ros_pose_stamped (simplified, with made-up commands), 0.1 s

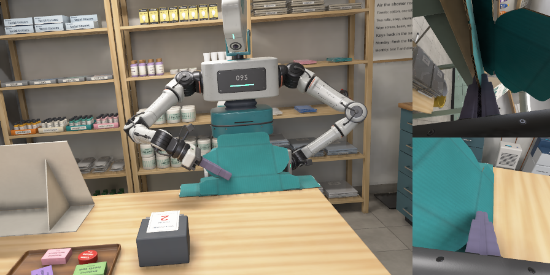R 493 -104 59, 0 83 -56, 100 0 0, 0. L 362 45 2, 72 -70 0, 0 0 100, 2. Base. Camera 1736 -170 497, -97 0 -23, 2 100 -7
right_pose: {position: {x: 0.4926, y: -0.1043, z: 0.0589}, orientation: {x: -0.624, y: -0.623, z: -0.334, w: 0.333}}
right_gripper: {position: 0.0000}
left_pose: {position: {x: 0.3621, y: 0.0451, z: 0.0016}, orientation: {x: 0.652, y: 0.275, z: 0.275, w: 0.651}}
left_gripper: {position: 0.0025}
base: {forward: 0.0000, left: 0.0000, turn_left: 0.000}

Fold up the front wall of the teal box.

right_pose: {position: {x: 0.4936, y: -0.1042, z: 0.0564}, orientation: {x: -0.625, y: -0.624, z: -0.333, w: 0.331}}
right_gripper: {position: 0.0002}
left_pose: {position: {x: 0.3627, y: 0.0450, z: 0.0017}, orientation: {x: 0.651, y: 0.275, z: 0.275, w: 0.652}}
left_gripper: {position: 0.0000}
